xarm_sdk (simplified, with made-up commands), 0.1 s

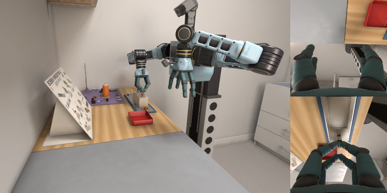R 330 -16 125, 0 34 -94, -100 1 1, 1, tips 19 -7 131, 19 10 131, -19 5 130, -19 -5 130. L 285 361 219, 0 0 -100, 0 -100 0, 112, tips 19 66 131, 19 -66 131, -19 -66 131, -19 66 131. Base. Camera 658 1001 406, -30 -91 -29, -95 31 2
right.set_servo_cartesian([330.4, -16.5, 124.7, 179.6, 19.8, -90.6])
right.set_gripper_position(6)
right.move_thumb(18.9, -6.7, 130.7)
right.move_index(18.6, 10.3, 130.9)
right.move_middle(-18.6, 5.1, 129.8)
right.move_ring(-18.6, -5.1, 130.1)
left.set_servo_cartesian([285.2, 360.7, 219.1, 180.0, 0.1, 0.0])
left.set_gripper_position(850)
left.move_thumb(18.6, 66.1, 131.0)
left.move_index(18.6, -66.1, 131.0)
left.move_middle(-18.6, -66.1, 131.0)
left.move_ring(-18.6, 66.1, 131.0)
base.move(0.0, 0.0, 0.0)

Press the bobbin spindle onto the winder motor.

right.set_servo_cartesian([330.2, -16.3, 123.0, 179.6, 19.8, -90.6])
right.set_gripper_position(0)
right.move_thumb(18.9, 8.6, 122.5)
right.move_index(18.6, -15.7, 116.0)
right.move_middle(-18.6, -15.0, 117.4)
right.move_ring(-18.6, 17.1, 116.7)
